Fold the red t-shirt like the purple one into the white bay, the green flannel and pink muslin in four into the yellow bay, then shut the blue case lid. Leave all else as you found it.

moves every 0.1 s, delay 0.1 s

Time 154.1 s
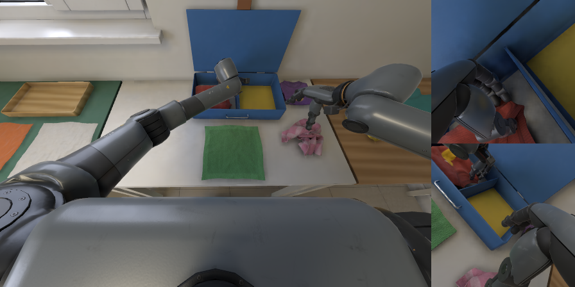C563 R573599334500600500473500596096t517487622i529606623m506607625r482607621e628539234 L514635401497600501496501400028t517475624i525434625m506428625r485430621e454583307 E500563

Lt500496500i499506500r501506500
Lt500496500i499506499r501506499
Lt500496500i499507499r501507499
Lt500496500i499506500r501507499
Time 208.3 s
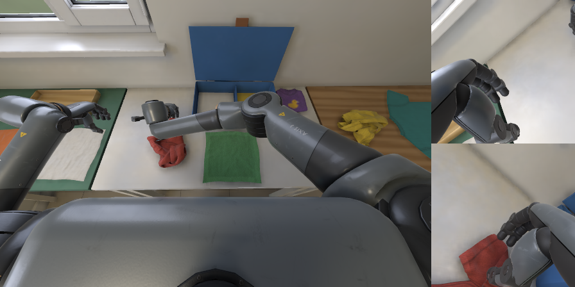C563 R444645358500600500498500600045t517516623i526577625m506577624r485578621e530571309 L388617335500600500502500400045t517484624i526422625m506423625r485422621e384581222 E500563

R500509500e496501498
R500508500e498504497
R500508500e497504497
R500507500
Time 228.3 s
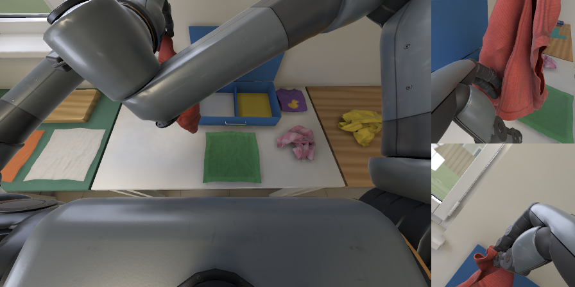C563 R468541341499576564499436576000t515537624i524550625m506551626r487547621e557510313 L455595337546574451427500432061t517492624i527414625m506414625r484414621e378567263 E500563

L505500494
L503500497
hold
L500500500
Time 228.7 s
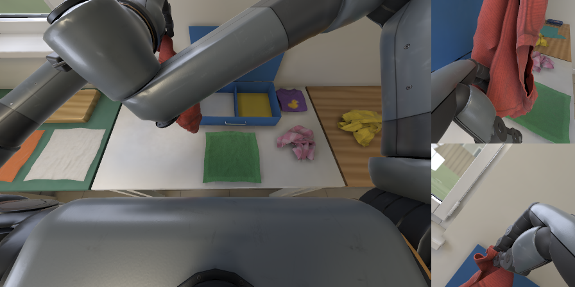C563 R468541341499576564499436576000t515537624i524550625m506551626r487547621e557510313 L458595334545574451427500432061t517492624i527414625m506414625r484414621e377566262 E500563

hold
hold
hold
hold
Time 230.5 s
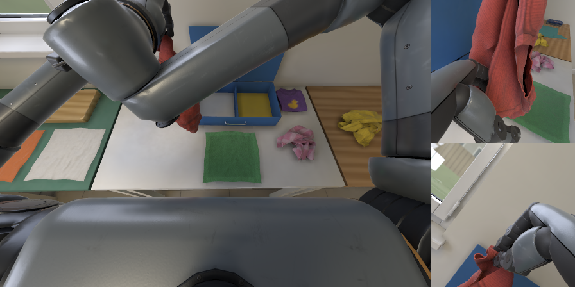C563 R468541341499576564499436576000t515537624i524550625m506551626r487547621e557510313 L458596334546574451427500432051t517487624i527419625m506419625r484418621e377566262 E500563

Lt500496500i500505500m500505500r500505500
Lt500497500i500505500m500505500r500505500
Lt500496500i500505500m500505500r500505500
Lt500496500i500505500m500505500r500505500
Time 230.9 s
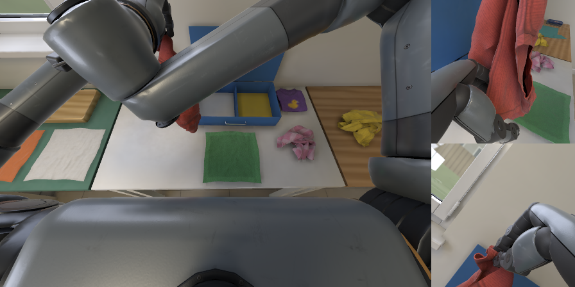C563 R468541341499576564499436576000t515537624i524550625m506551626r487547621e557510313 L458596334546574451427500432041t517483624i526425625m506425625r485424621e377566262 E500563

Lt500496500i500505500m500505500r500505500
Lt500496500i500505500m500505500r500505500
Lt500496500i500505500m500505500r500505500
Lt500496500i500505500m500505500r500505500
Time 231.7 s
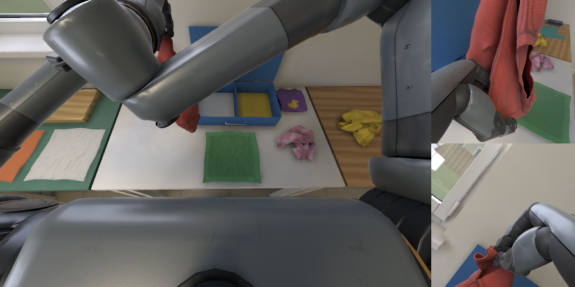C563 R468541341499576564499436576000t515537624i524550625m506551626r487547621e557510313 L458596334546574451427500432020t517474624i525437625m506437625r486436621e377566262 E500563

Lt500495500i500505500m500505500r500505500
Lt500495500i499505500m500505500r500505500
Lt500495500i499506500m500505500r500505500
Lt500495500i499506500m500505500r500505500
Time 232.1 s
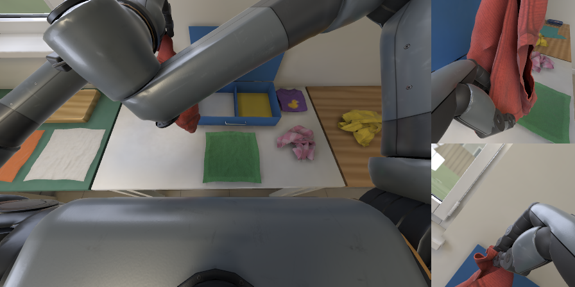C563 R468541341499576564499436576000t515537624i524550625m506551626r487547621e557510313 L458596334546574451427500432008t517468624i524443625m506443625r486442621e377566262 E500563

Lt500495500i499506500m500506500r500505500
Lt500495500i499506499m500506500r500505500
Lt500495500i500505499m500506500r500505500
Lt500493500r500505500
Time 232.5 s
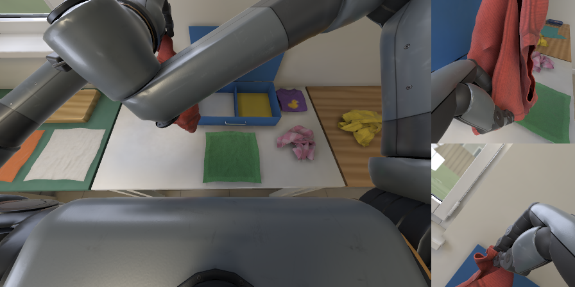C563 R468541341499576564499436576000t515537624i524550625m506551626r487547621e557510313 L458596334546574451427500432000t517464624i524448625m506449625r487448621e377566262 E500563

Lt500496499i500503499m500502499
Lt502483494i499511496m500506497
Lt503471488i499518493m500510495
Lt505464483i498521490m500512494
Lm500511494
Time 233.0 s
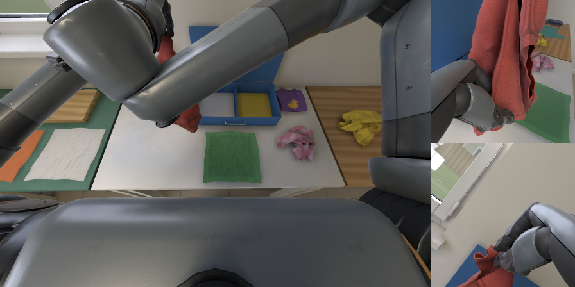C563 R468541341499576564499436576000t515537624i524550625m506551626r487547621e557510313 L458596334546574451427500432000t516464625i524449625m506451625r487452621e377566262 E500563

hold
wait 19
L495498500502498501500
L489496499504496502500
R500501500 L484494498506494503500
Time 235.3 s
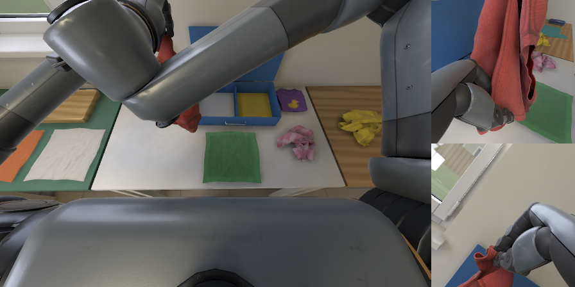C563 R468541341499577564499436576000t515537624i524550625m506551626r487547621e557510312 L456595334546576453428500430000t516463625i524449625m506451626r487453621e377565261 E500563

R500502500 L479492498508492504500
R500502500 L477492498508491505500
R499502500 L478492498508491505500
R499503500 L479492499508492505500
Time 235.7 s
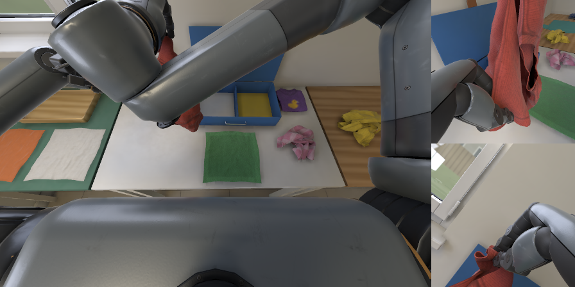C563 R468542342499576564499436576000t515537624i524550625m506551626r487547621e557510313 L447592334546583468438505422000t516463625i524449625m506451626r487453621e373557251 E500563

R499503501 L479491500508492506500
R499503501 L479491500508492505500e499491475
R498503502499500500500 L479492501507491505500
R497503503 L478492502506491505500
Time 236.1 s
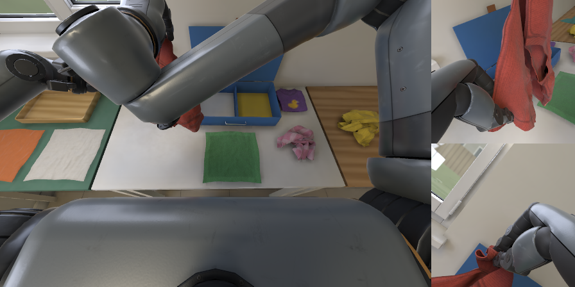C563 R467543342499577564499436577000t515537624i524550625m506551626r487547621e556511313 L437589334542590485448510415000t516463625i524449625m506451626r487453621e372551239 E500563

R495503503 L478492503507492505500
R494504504 L478492504507492506500
R493504504499500500500 L479491505506491506500
R493504505 L479491506506491505500
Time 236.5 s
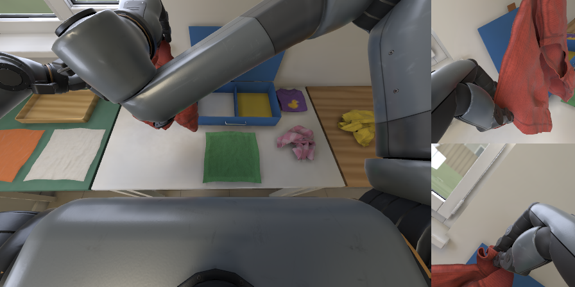C563 R465545344499577563499436577000t515537624i524550625m506551626r487547621e555512314 L427585337535594500458516410000t516463624i524449625m506451626r487453621e373553231 E500563

R493505505 L479492507507491505500
R492505506 L480492507507491506500
R491504506499500500500 L481492508507492506500
R491504507 L481492509507492505500e501498493
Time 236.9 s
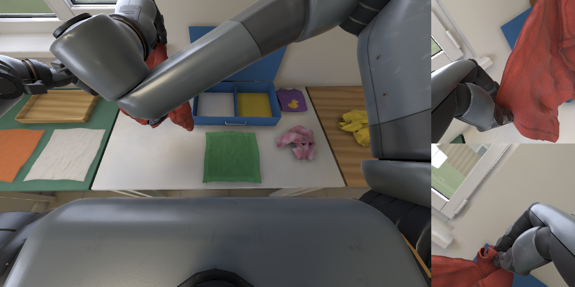C563 R461547346499578563499437578000t515537624i524550625m506551626r487547621e551513314 L418581340527595514469522407000t516463624i524449625m506451626r487453621e374555226 E500563

R491505507 L481492509507491505500
R492504507500499500500 L482492509506491506500
R493504508499499500500e494500499 L483492509506491506500
R493505509 L484492511506491506500
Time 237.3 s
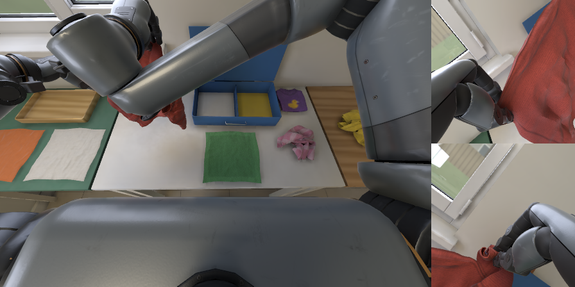C563 R457549349499579562498438579000t515537624i524550625m506551626r487547621e548514314 L409578345516595526480529406000t516463624i524449625m506451626r487453621e375555224 E500563

R492504509499500500500 L485493512505491507500
R492504511498500500500 L486493513504491508500
R492505512 L486493515504491508500
R492504514499500500500 L486493516504491508500
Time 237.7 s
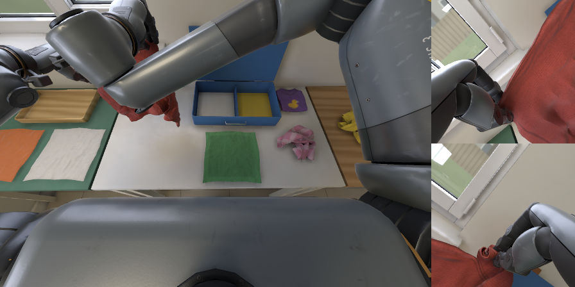C563 R454551354499580560498440580000t515537624i524550625m506551626r487547621e545515314 L402574351502594534489534407000t516463624i524449625m506451626r487453621e374553225 E500563

R492504514499500500500 L487493517505491508500
R492504515499500500500 L487493518505491507500
R492504515499500500500e493503500 L488494518504491507500
R493504513499500500500e494501499 L491495515503493506500
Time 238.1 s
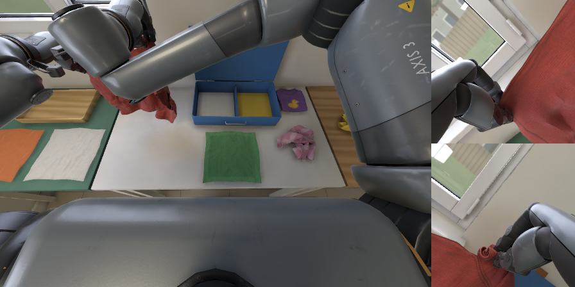C563 R450553360499581558499442581000t515537624i524550625m506551626r487547621e542518315 L395571359486591539498539408000t516463624i524449625m506451626r487453621e373550231 E500563

R495503509499500500500 L494496511503495505500
R498501504 L496498505
L499498501
hold
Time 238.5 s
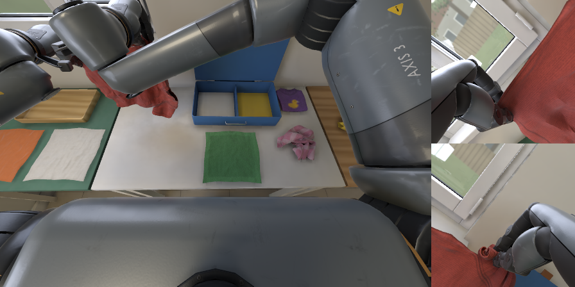C563 R448554363499582557499443582000t515537624i524550625m506551626r487547621e540518314 L393569363478589541501542409000t516463624i524449625m506451626r487453621e372547236 E500563

hold
hold
hold
hold
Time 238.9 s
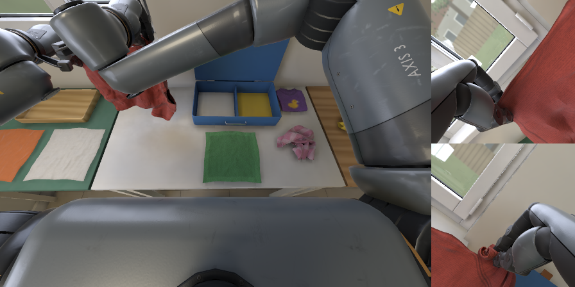C563 R448554363499582557499443582000t515537624i524550625m506551626r487547621e540518314 L393569363478589541501542409000t516463624i524449625m506451626r487453621e372547236 E500563

hold
hold
hold
hold
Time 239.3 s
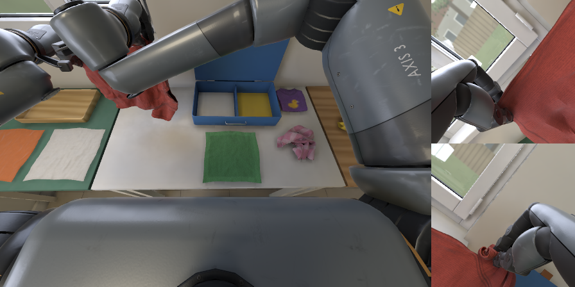C563 R448554363499582557499443582000t515537624i524550625m506551626r487547621e540518314 L393569363478589541501542409000t516463624i524449625m506451626r487453621e372547236 E500563

hold
hold
L500500500
hold
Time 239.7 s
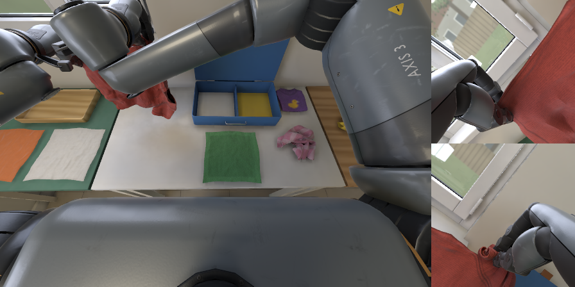C563 R448554363499582557499443582000t515537624i524550625m506551626r487547621e540518314 L393569363479589541501542409000t516463624i524449625m506451626r487453621e372547236 E500563

hold
hold
hold
hold
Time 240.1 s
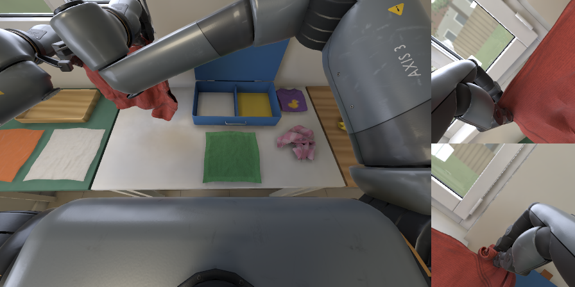C563 R448554363499582557499443582000t515537624i524550625m506551626r487547621e540518314 L393569363478589541501542409000t516463624i524449625m506451626r487453621e372547236 E500563

hold
hold
hold
hold
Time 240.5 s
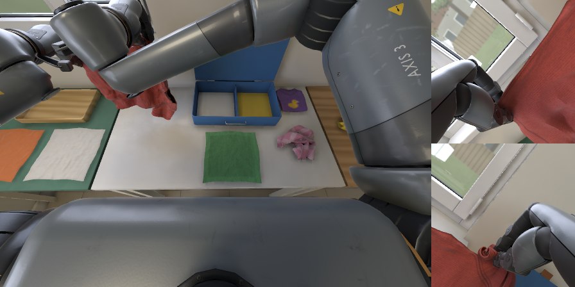C563 R448554363499582557499443582000t515537624i524550625m506551626r487547621e540518314 L393569363478589541501542409000t516463624i524449625m506451626r487453621e372547236 E500563

hold
hold
hold
hold
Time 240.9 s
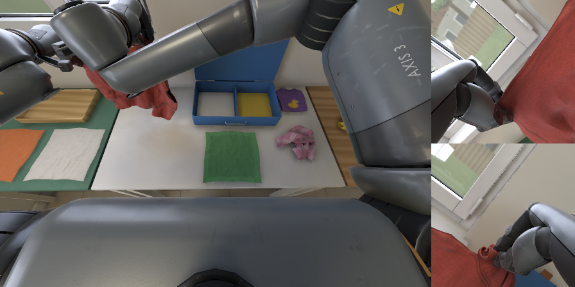C563 R448554363499582557499443582000t515537624i524550625m506551626r487547621e540518314 L393569363478589541501542409000t516463624i524449625m506451626r487453621e372547236 E500563

hold
hold
R500500510500497500500 L499500509501500500500
R500500520500494500500 L499500519502500500500e500481515
R500501530500492500500 L500501529503500500500
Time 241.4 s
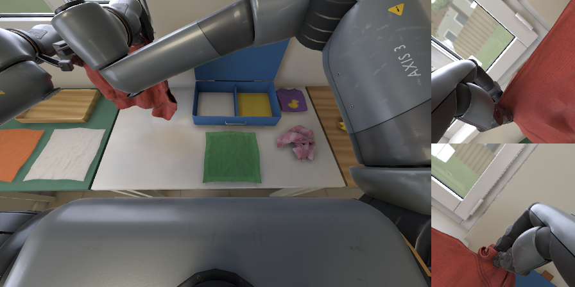C563 R448554365498582557497443582000t515537624i524550625m506551626r487547621e540518315 L393569364479588542501543410000t516463624i524449625m506451626r487453621e372546238 E500563

R501501536500491500500 L500502534504500500500e506457528
R501501531500491500500 L496500528504500500500e505472522
R501500522500492500500 L495498520503500500500e500504516
R500499516500494500500 L498500516503500500500e497523514
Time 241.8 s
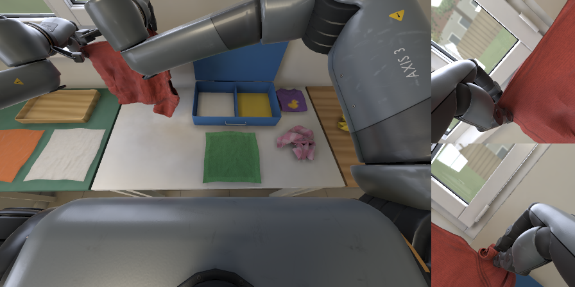C563 R447555378491582556487443581000t515537624i524550625m506551626r487547621e544521316 L392570376478586546501547412000t516463624i524449625m506451626r487453621e374532247 E500563

R499500516500494500500 L499501515503500500500
R500502519500492501500 L499502518503500500500
R501502522500490501500e510504502 L499502521504500500500
R502502520500488500500e510503502 L500503519505500500500
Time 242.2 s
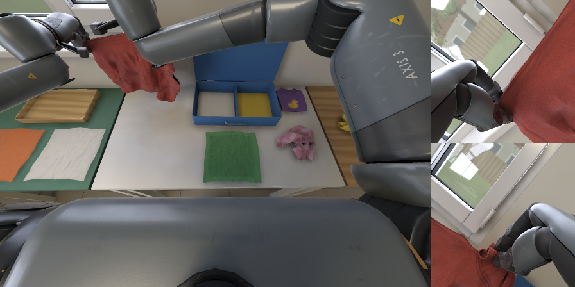C563 R446555386485582555479443579000t515537624i524550625m506551626r487547621e548523317 L391570385478584549502551414000t516463624i524449625m506451626r487453621e373543254 E500563

R502502514501488500500e511504502 L500503514505500500500
R501504507501490500500 L500504507504500500500
R501505503500493500500 L499505502503500500500
R501509499 L499510499
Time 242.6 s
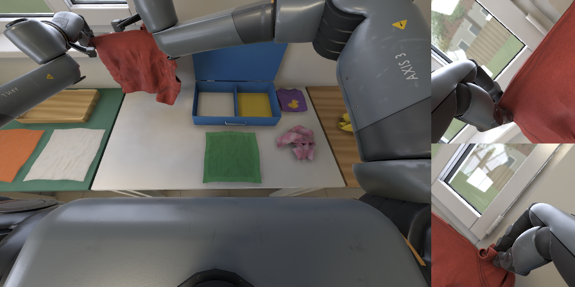C563 R446557392477582552466443575000t515537624i524550625m506551626r487547621e552524317 L391572391478581554501556417000t516463624i524449625m506451626r487453621e374552258 E500563

R501514496 L500515498
R500518494 L500518497
R500519492 L500519497
R500521489e503507501 L499520495
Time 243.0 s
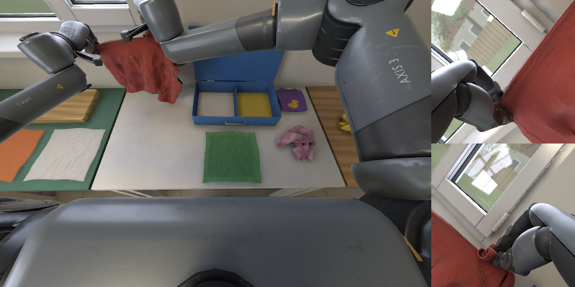C563 R446562390475582551464443574000t515537624i524550625m506551626r487547621e553528318 L391578391478580555502557418000t516463624i524449625m506451626r487453621e374557258 E500563

R500521487 L499520492
R499523483 L499522488
R499525480 L498523485
R498525477 L497523483e500510482
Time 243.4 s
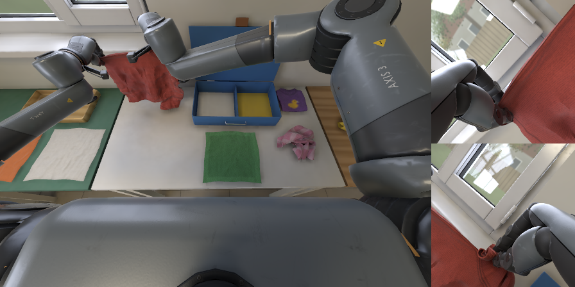C563 R446572385475582552464443574000t515537624i524550625m506551626r487547621e554532319 L391587387478580555502557418000t516463624i524449625m506451626r487453621e375563254 E500563

R498525477 L497524482e501511483
R498525477499499499500 L498524482e502512483
R498524477 L498522483499500500500
R498523478498499499500e499507501 L498521483498500500500
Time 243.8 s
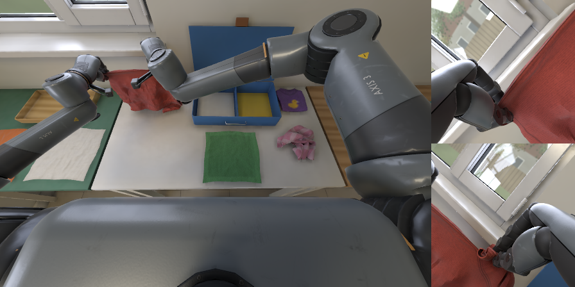C563 R445583375475582551464443574000t515537624i524550625m506551626r487547621e554538320 L390597380478580556501557418000t516463624i524449625m506451626r487453621e375568247 E500563

R498522478497498498500e496505499 L498520482497500500500
R498522478496498498500e498506501 L498519481497500500500
R499522478496499498500 L498519481497500500500
R499521477496499498500 L498519481497500500500
